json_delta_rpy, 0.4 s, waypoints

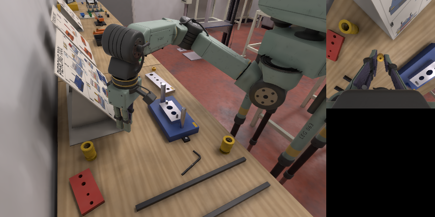R 726 -81 99, 7 -7 -99, -74 -67 0, 18. Base. Camera 792 313 477, -33 -69 -64, -91 41 3

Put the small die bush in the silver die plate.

{"arm": {"position": {"x": -118.9, "y": -25.7, "z": -0.8}, "rotation": {"roll": -0.6, "pitch": 0.4, "yaw": -27.4}, "grip": 0.00}, "base": {"forward": 0.0, "left": 0.1, "turn_left": 0.0}}
